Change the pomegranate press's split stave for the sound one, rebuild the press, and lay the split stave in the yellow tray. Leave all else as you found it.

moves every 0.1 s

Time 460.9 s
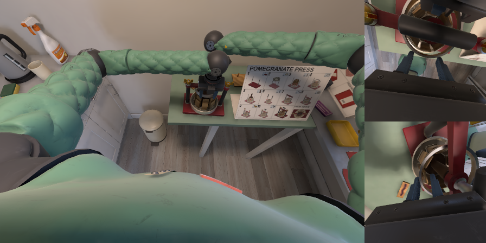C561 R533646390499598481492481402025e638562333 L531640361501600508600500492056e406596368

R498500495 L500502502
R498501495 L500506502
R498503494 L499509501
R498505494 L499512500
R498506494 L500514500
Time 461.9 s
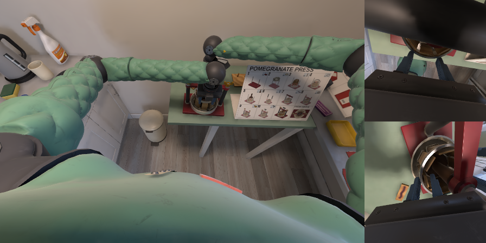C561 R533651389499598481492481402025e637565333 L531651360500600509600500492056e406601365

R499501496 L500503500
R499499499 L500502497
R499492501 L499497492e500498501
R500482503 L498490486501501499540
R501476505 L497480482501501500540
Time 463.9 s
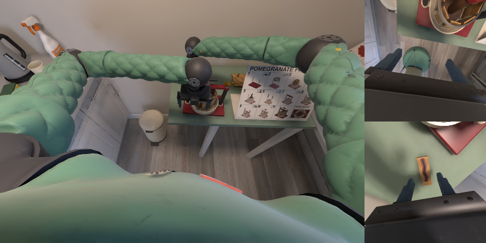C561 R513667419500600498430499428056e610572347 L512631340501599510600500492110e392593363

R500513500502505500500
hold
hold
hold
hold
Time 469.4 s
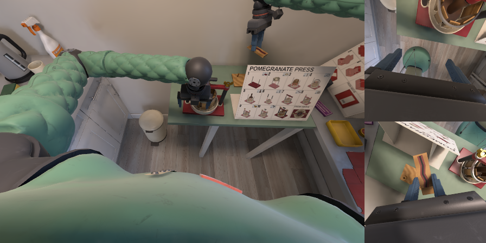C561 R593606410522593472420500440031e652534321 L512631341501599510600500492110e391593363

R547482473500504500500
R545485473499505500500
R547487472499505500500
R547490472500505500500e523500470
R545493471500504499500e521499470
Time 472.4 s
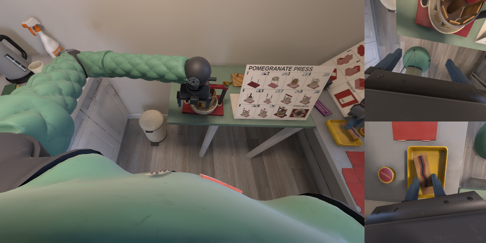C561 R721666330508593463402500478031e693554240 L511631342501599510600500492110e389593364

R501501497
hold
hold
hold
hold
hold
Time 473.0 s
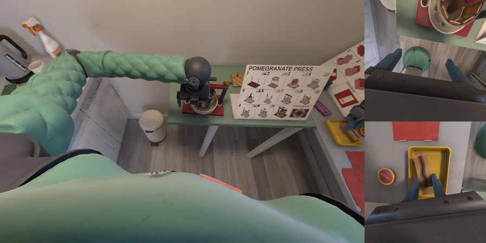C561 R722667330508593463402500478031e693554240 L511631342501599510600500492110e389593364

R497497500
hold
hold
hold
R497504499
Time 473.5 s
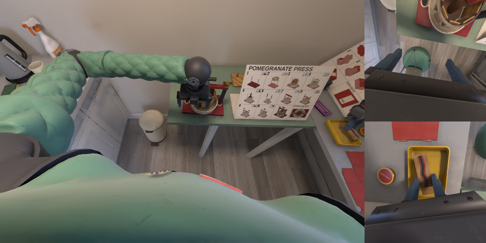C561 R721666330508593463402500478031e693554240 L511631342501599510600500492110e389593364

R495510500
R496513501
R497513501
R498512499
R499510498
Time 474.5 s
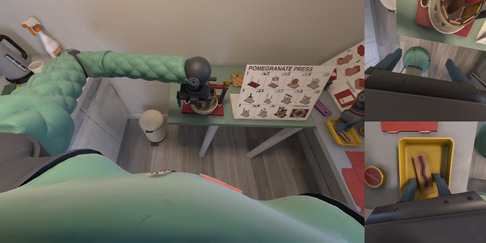C561 R720676330508593463402500478046e692557245 L511631342501599510600500492110e389593364

R498496499
R498487499
R499477499500500499540
R499469499500500499540
R499463499500500500540e501491498
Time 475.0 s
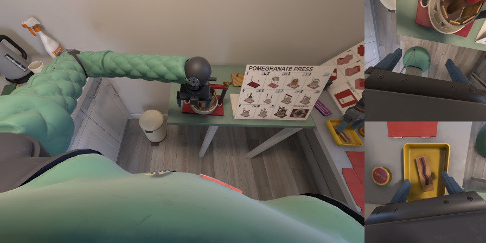C561 R720668330509593463402501478086e693555241 L511631342501599510600500492110e389593364

R499457499500500500524e501489496
R499455499500500500500
R498464499
R499476499
R499486500
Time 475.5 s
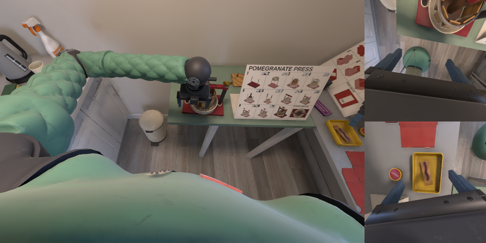C561 R720650330509593464402500478110e694551234 L511631342501599510600500492110e389593365

hold
hold
hold
hold
hold
R499497498
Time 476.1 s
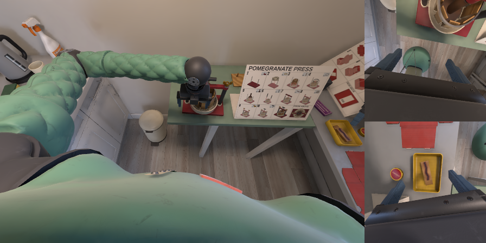C561 R720649330509593463402500478110e694550234 L511631342501599510600500492110e389593364

hold
hold
R498498499
hold
hold
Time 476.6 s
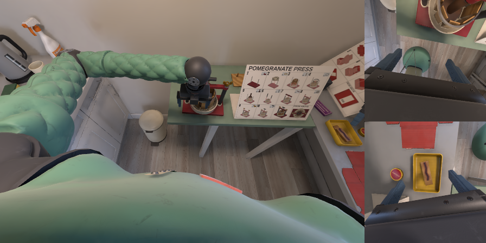C561 R720649330509593463402500478110e694550233 L511631342501599510600500492110e389593364

hold
hold
hold
hold
hold
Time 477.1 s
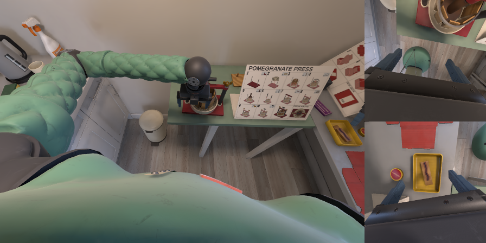C561 R720649330509593463402500478110e694550233 L511631342501599510600500492110e389593364

done
